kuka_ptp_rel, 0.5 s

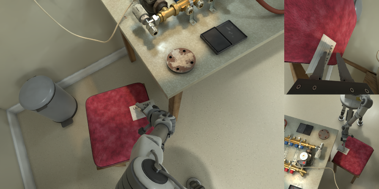R joints -29 76 -33 99 -27 -44 138, 643 66 547, 69 18 -70, 68 17 71, 31. Torso joints 122. Camera 340 107 1383, 39 -9 -92, -48 -87 -12

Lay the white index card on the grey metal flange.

PTP_REL {A1 0.32, A2 -1.15, A3 -0.54, A4 2.59, A5 0.75, A6 -3.99, A7 -2.11}
GRIP(31.9)
